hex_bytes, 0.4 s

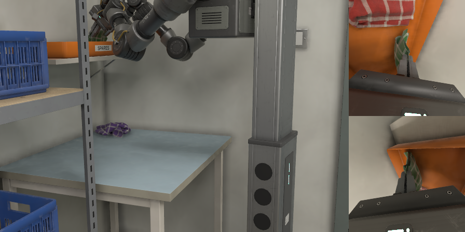R -318 -46 1937, -72 67 15, 62 73 -28, 3. L -363 -41 1838, -56 67 50, -62 -73 28, 3. Base. Camera 1236, 0 18 98, 100 1 0

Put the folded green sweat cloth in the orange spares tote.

8079497CF793824817FFF7EC6B87E085C7F67E2F8D800800800
